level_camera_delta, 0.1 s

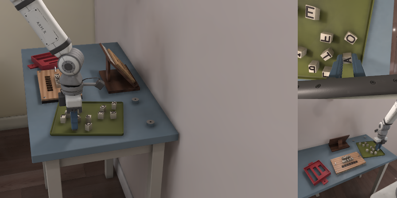R -215 708 1063, -1 100 0, 24 0 -97, 19. Base. Camera 1596, 2 49 87, 100 -5 0

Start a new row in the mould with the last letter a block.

R500496500500500500490
